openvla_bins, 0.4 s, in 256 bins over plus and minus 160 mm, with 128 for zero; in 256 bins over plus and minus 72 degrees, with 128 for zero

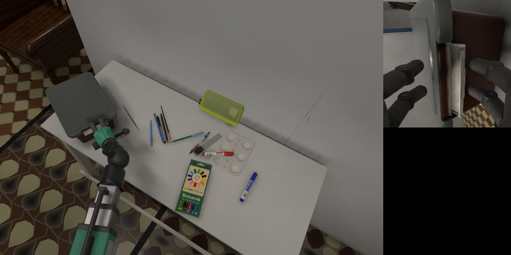R -384 -8 1055, -55 -47 70, 17 75 64, 53, tips 18 -35 146, 18 35 146, -18 35 146, -18 -35 147. Camera 1025, 5 -52 -85

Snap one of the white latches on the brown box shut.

129 124 119 133 125 130 111 128 128 128 128 128 128 128 128 128 128 128 128
